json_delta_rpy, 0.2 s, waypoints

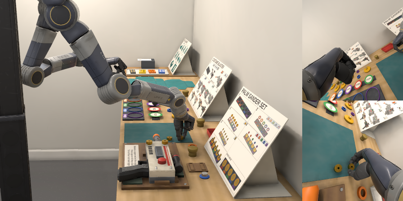R 577 -60 8, 0 0 -100, 70 71 0, 17, tips 15 32 124, 23 64 125, 7 63 125, -10 43 56, -22 42 50. L 408 277 220, 62 -16 -76, -74 20 -64, 0, tips 21 -44 80, 17 -48 124, 6 -44 74, -10 -40 66, -22 -39 59. Base. Camera -38 -1517 614, 30 91 -27, 95 -31 1

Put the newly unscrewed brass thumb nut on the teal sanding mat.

{"right": {"position": {"x": -0.1, "y": -0.5, "z": 0.2}, "rotation": {"roll": -0.1, "pitch": -0.1, "yaw": 0.0}, "grip": 0.16, "thumb": {"thumb_x": 0.0, "thumb_y": -1.0, "thumb_z": 0.0}, "index": {"index_x": 0.0, "index_y": 1.0, "index_z": 0.0}, "middle": {"middle_x": 0.0, "middle_y": 1.0, "middle_z": 0.0}, "ring": {"ring_x": -0.1, "ring_y": 0.2, "ring_z": -0.1}, "little": {"little_x": 0.4, "little_y": 0.0, "little_z": -0.1}}, "left": {"position": {"x": 0.1, "y": 0.2, "z": 0.0}, "thumb": {"thumb_x": -0.4, "thumb_y": 0.1, "thumb_z": 0.5}, "index": {"index_x": 0.0, "index_y": -0.5, "index_z": 0.3}, "middle": {"middle_x": 0.2, "middle_y": 0.0, "middle_z": 0.2}, "ring": {"ring_x": 0.0, "ring_y": 0.0, "ring_z": -0.1}, "little": {"little_x": 0.0, "little_y": -0.1, "little_z": 0.3}}, "base": {"forward": -0.1, "left": 0.0, "turn_left": 0.0}}
